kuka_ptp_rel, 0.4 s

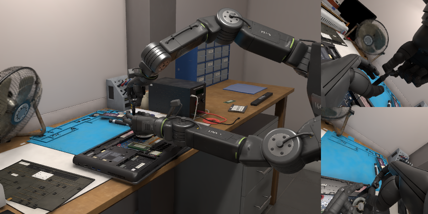R joints 117 18 -135 67 89 -78 111, 663 -246 136, 7 -3 -100, 40 -92 5, 3, tips 17 28 90, 15 48 91, 5 38 53, -9 36 47, -18 35 43. L joints 55 -12 -57 48 -45 -9 174, 663 -235 110, 23 -97 1, -97 -23 0, 23, tips 13 -22 105, 20 -57 106, 5 -57 105, -8 -34 55, -18 -33 50. Torso joints 565. Camera 730 846 450, -14 -95 -28, -99 14 0

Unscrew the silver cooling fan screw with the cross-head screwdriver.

R: PTP_REL {A1 1.38, A2 -2.41, A3 -4.86, A4 -0.88, A5 4.79, A6 2.00, A7 0.35}
R: GRIP(0.0)
L: PTP_REL {A1 0.04, A2 0.06, A3 -0.13, A4 0.10, A5 0.14, A6 -0.10, A7 -0.01}
L: GRIP(23.2)
